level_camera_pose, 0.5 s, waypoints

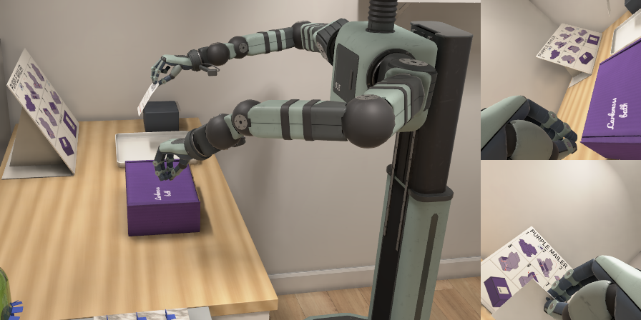R -227 511 1783, -60 77 -23, -76 -63 -16, 0, tips 13 35 104, 19 44 105, 6 45 105, -8 36 48. L -132 559 1232, -25 95 18, 79 31 -53, 0, tips 12 -36 104, 19 -43 105, 3 -42 105, -11 -43 102. Base. Camera 1530, 1 39 92, 100 -3 0
R443628696440577477424437484000t500500500i500500500m500500500r500500500 L467640558475595518579531447000t500500500i500500500m500500500r500500500 B500500500

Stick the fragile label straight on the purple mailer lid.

R443627664436573475429432484000t501504499i500498499m499497498 L467640558475595518579531447001t501498500i500503500 B500501500
